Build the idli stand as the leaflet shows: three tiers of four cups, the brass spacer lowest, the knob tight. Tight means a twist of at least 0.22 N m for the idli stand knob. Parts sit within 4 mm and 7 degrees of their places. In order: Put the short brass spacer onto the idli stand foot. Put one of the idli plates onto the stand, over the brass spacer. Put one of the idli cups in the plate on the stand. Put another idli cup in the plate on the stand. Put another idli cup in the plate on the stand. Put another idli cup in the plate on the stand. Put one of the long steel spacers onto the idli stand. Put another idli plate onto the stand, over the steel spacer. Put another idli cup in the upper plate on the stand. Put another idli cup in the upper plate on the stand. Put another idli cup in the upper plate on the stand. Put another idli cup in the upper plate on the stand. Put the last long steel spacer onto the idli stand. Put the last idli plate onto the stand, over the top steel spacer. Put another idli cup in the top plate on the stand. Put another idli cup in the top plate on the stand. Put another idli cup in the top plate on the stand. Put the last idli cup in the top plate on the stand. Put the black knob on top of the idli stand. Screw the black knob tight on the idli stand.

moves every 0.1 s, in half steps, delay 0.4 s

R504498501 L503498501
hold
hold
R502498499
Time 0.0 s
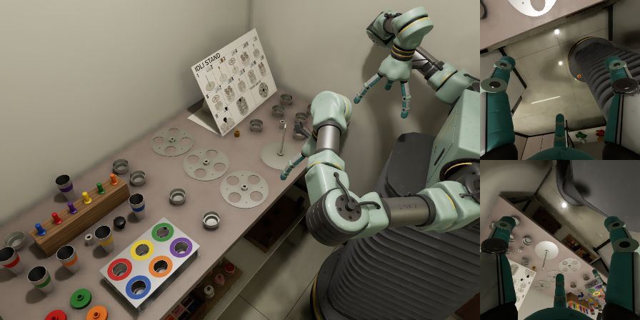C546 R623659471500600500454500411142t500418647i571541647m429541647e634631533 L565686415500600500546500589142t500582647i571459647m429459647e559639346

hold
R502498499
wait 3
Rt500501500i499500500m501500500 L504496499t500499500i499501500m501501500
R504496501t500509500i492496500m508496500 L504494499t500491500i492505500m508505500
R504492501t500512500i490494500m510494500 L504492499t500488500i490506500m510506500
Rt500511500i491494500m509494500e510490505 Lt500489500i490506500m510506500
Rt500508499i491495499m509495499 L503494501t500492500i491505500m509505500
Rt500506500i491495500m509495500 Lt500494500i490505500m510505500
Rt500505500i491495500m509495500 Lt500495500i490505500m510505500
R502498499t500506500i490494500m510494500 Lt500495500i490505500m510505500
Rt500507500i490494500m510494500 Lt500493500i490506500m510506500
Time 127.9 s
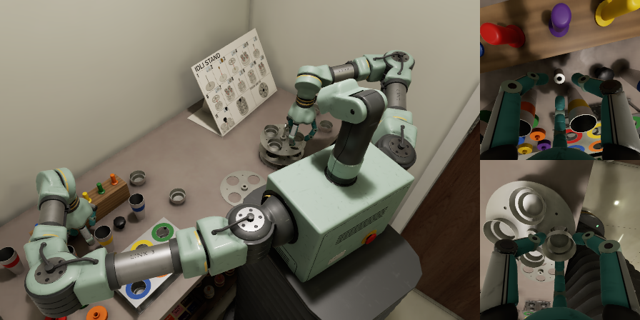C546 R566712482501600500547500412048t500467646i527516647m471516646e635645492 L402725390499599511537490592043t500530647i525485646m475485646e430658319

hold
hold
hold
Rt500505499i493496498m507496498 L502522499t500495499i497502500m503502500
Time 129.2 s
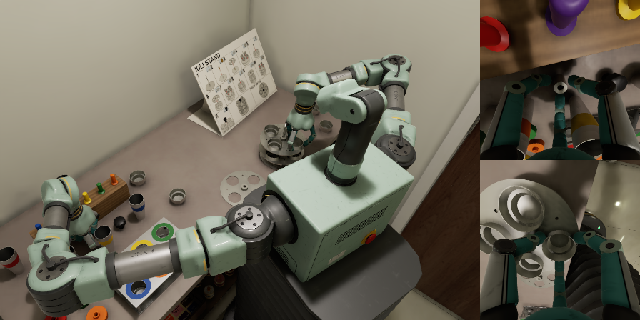C546 R566716482500600500547500412054t500465646i529517647m469517647e635648493 L402735390499599510537491592029t500522646i520488647m480488646e430661321

R506416523 Lt500499500i496502500m504502500
R503406539 Lt500497498i496502498m504502498
R498406547 Lt500492496i490506495m509506495
R489414546497500499500 L502496499t500487494i485509491m515509491
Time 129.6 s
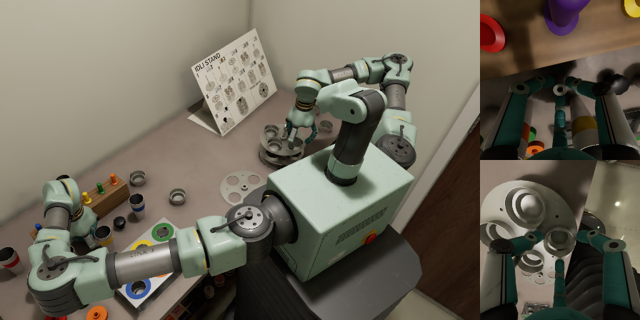C546 R566711482500600501548501412061t500461646i533519647m466519647e636644492 L402735390499599511537490592019t500517647i516491647m484491647e430661321

R484430538 L502482499i484509490m516509490
R484446527 L502464499t500488494
R490468514 L498434501i485508491
L494410500
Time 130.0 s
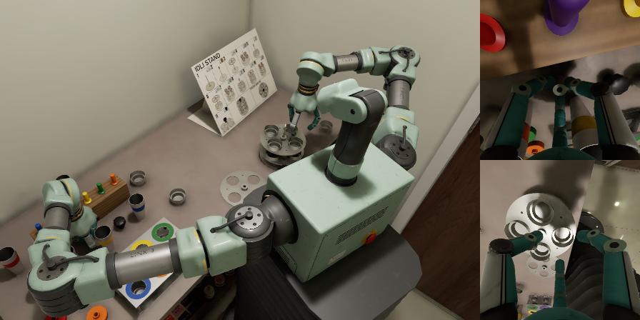C546 R566697489500600500547501412061t500461646i534519647m466519647e636637490 L402735390499599511537490592017t500516646i514492647m486492647e430661321

L494386506m516510491
R502496499 L499374515
L522376531
L548386544
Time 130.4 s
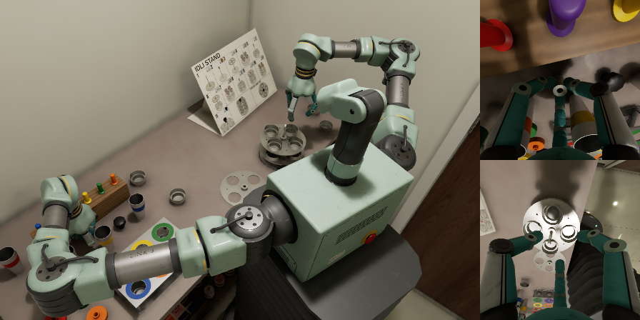C546 R563689493501600499548499412061t500461646i534519647m466519647e633633490 L401727390499599511537490592015t500515646i514493646m486492646e430659320

L577404555e490466544
Re497494499 L598418560e491466546
L611430560
L619440559
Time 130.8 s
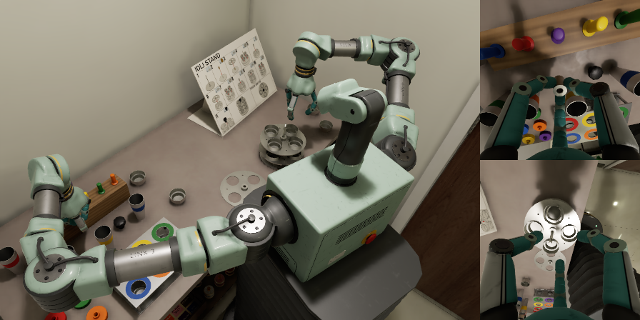C546 R563689493501600499547499412061t500461646i534519647m466519647e633633490 L403709394499599511537490592015t500515646i514493646m486492646e429655322

L625448557i485506492
L630456553
L633462550
L634466548
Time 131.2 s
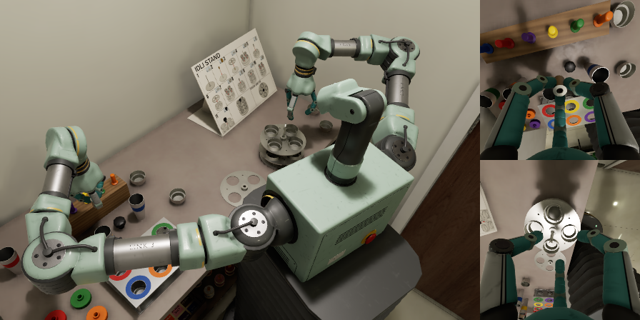C546 R563689493501600500547499412061t500461646i534519647m466519647e633632490 L416698403499599511537491592015t500515646i514493646m486492646e428650329

L629472541499502498500
L621476535
L601482526
L579488518
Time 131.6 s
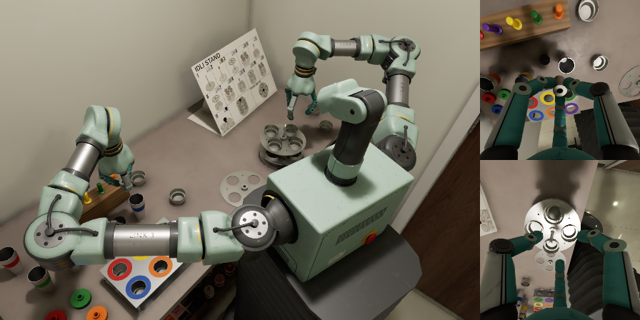C546 R563689493501600500547499412061t500461646i534519647m466519647e633632490 L439691413499599511537491592015t500515646i513492646m486492646e427646339

L550492510
hold
hold
hold
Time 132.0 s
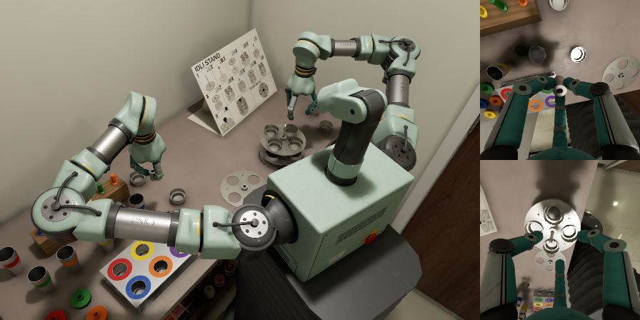C546 R563689493500600499547499412061t500461646i534519647m466519647e633632490 L455688418499599510538491592015t500515646i513492646m486492646e427644350

hold
hold
hold
L499498498
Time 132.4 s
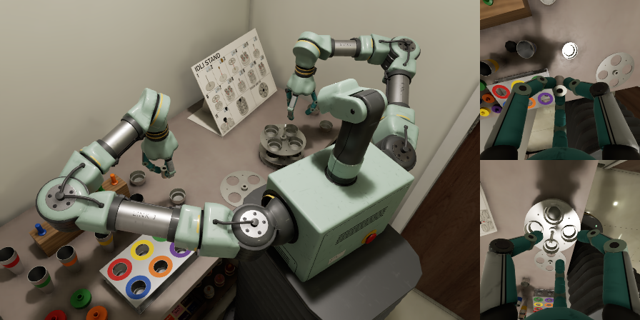C546 R563689493500600499547499412061t500461646i534519647m466519647e633632490 L459688419500599510538491592015t500515646i513492646m486492646e427643353

hold
hold
Lm516511490
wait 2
B501497495
B502487480
B503475462
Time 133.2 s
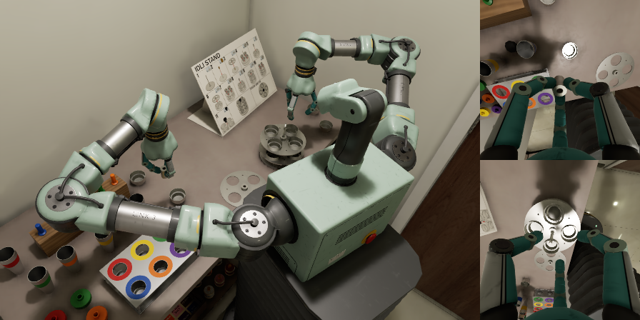C546 R563689493500600499547499412061t500461646i534519647m466519647e633632490 L459688419500599510538491592015t500515646i513492646m485492646e427644352

B504468451
B505467451
Lm517510489 B504474461
B502486480
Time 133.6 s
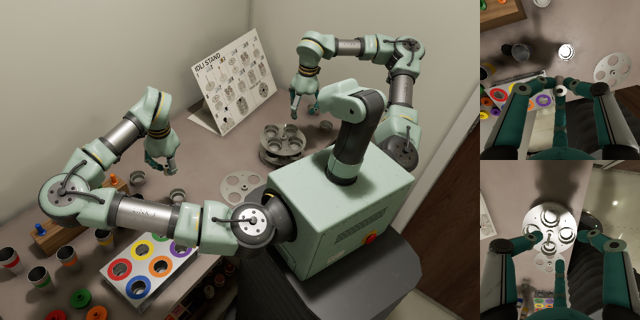C546 R572688495501600500543499410061t500461646i534519647m466519647e644632489 L464688427501599511543490590015t500515646i513492646m485492646e430644364

hold
hold
hold
hold
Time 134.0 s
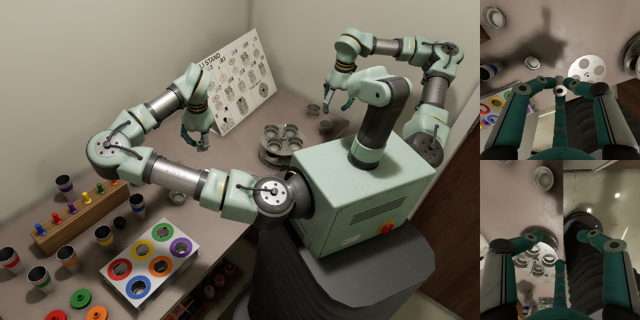C546 R600690504499600499532499405061t500461646i534519647m466519647e666632487 L485687449500600509553492584015t500515646i513492646m485492646e439644386

hold
hold
L504496499
hold
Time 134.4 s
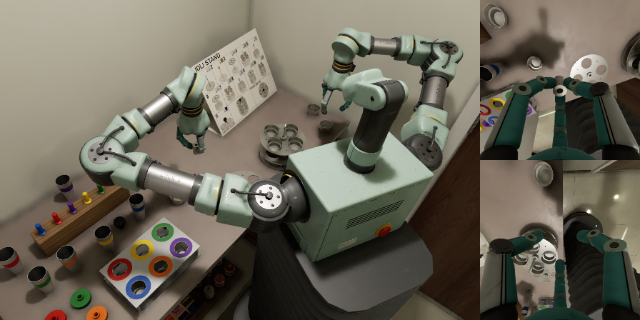C546 R595688501501600500532500405061t500461646i534519647m466519647e665632487 L480688445502599510552490585015t500515646i513492646m485492646e438644385

hold
hold
hold
hold
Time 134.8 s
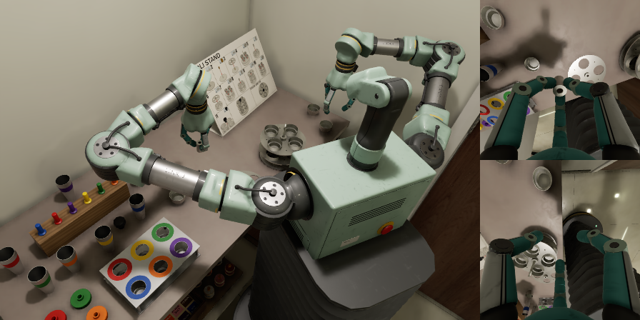C546 R597689502500600499532499405061t500461646i534519647m466519647e665632487 L482688447501599510553491585015t500515646i513492646m485492646e439644386

hold
L519498506
L540498516
L566500531
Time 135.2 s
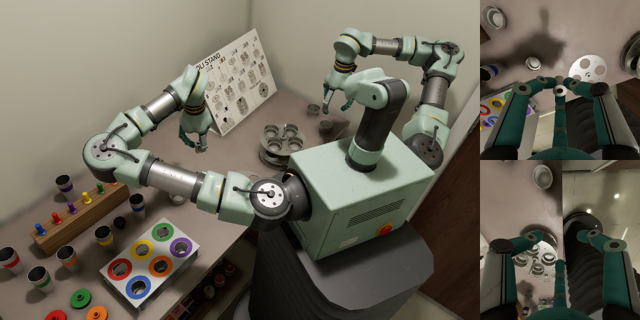C546 R596689502500600499532499405061t500461646i534519647m466519647e665632487 L481688446501599510552491585015t500515646i513492646m485492646e439644386

L590502542
L608502553
L621504559
L627504563
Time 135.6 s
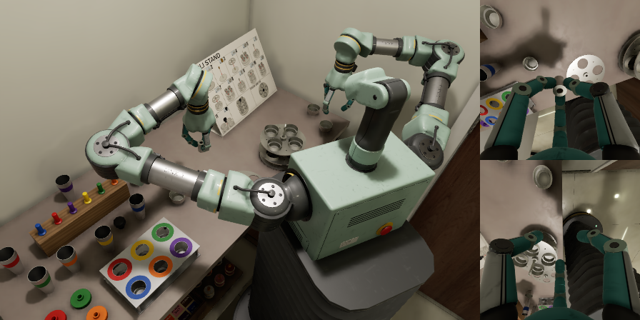C546 R596689502500600499532499405061t500461646i534519647m466519647e665632487 L486688448501599510552491585015t500515646i513492646m485492646e440643391

L627504565
L626502567
L623502571
L624500572
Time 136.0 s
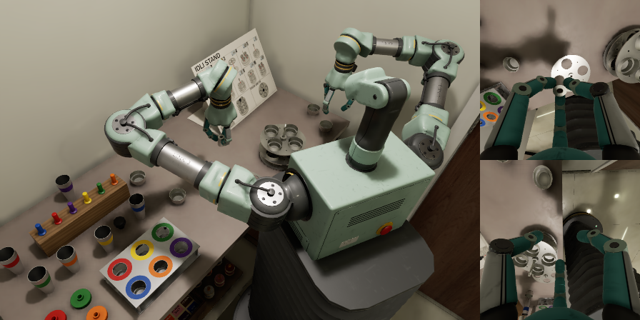C546 R596689502500600499532499405061t500461646i534519647m466519647e665632487 L504689458501600510552491585015t500515646i513492646m485492646e448642410

L624500572
L625498570
L625498566
L621498559
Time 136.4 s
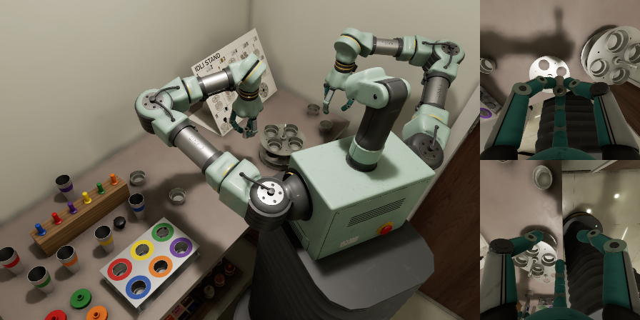C546 R597689502500600499532499405061t500461646i534519647m466519647e665632487 L523690470501600510552491585015t500515646i513492646m485492646e463641429

L613498553t499489495i486507493m517509490e610506563
L592498543e593504547
L571498532e574508535
L543498519e548504521
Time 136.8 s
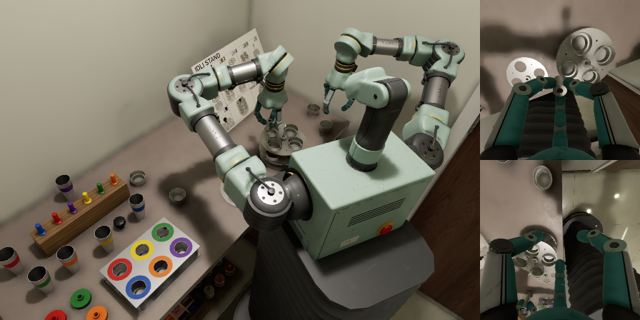C546 R597689502500600499532499405061t500461646i534519647m466519647e665632487 L543690481501600510553491585015t500515646i513492646m485492646e481640443

L522498507502500499500e525502510
hold
hold
hold
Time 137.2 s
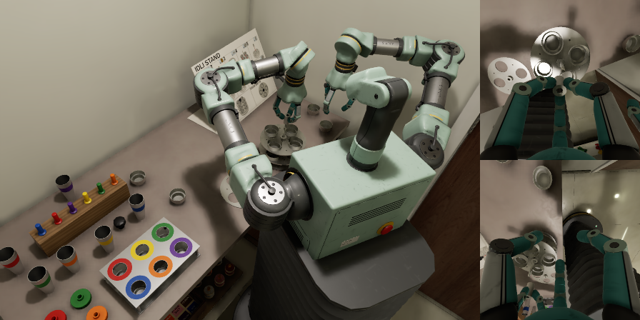C546 R597689502500600499532499405061t500461646i534519647m466519647e665632487 L557690488501600510552491585015t500515646i514492646m486492646e494640450

hold
hold
hold
L496496495
hold
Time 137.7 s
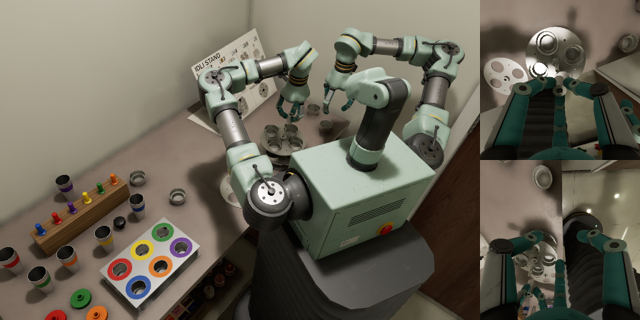C546 R597689502500600499532499405061t500461646i534519647m466519647e665632487 L558690488501599510552491585015t500515646i514492646m486492646e495640450

hold
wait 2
L495502504498500501500
L491508510t499489495i485507492m517511490
L488514513496500499500
